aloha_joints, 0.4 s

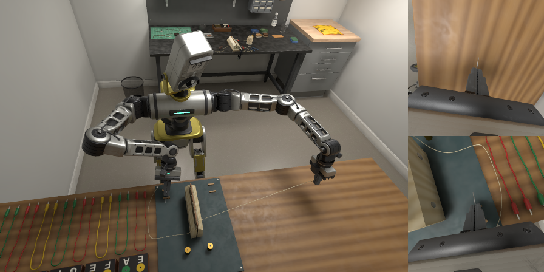R joints 107 26 -118 130 -118 82 116, 388 -110 889, 49 -16 -86, -15 -98 10, 1. L joints 114 71 -119 63 -83 77 80, 476 582 944, 17 8 -98, 98 -2 17, 0. Torso joints 366. Base. Camera 915 -106 1808, -67 19 -72, 20 98 7
[1.982, 1.234, -2.075, 1.102, -1.454, 1.345, 1.398, 0.00, 1.866, 0.451, -2.060, 2.277, -2.065, 1.433, 2.025, 0.01, 0.366, 0.000, 0.000, 0.000]

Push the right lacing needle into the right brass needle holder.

[1.984, 1.235, -2.074, 1.104, -1.456, 1.347, 1.399, 0.00, 1.949, 0.636, -1.991, 2.171, -1.796, 1.377, 1.770, 0.00, 0.365, 0.000, 0.000, 0.000]
